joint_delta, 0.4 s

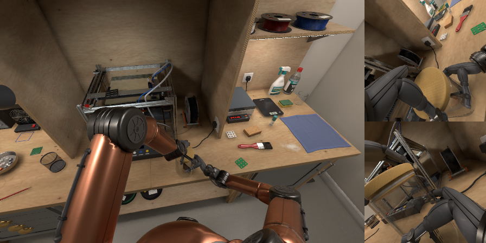R joints 67 103 43 79 47 37 -84, 499 -107 89, 14 99 -5, 99 -13 2, 81, tips 15 -19 99, 19 86 105, 5 85 106, -10 85 103. L joints -26 64 -4 103 27 -21 -36, 495 -100 174, 2 -2 -100, -88 47 -3, 81, tips 13 17 100, 17 -91 102, 3 -90 105, -11 -86 103. Torso joints 230. Camera 60 -13 871, 69 -11 -72, -16 -99 0

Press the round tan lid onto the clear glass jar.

R500503499496499502499497t494524505i499477503m500485500r500493501 L503505502497497497501499t498493502i500511504m501509501r501504501
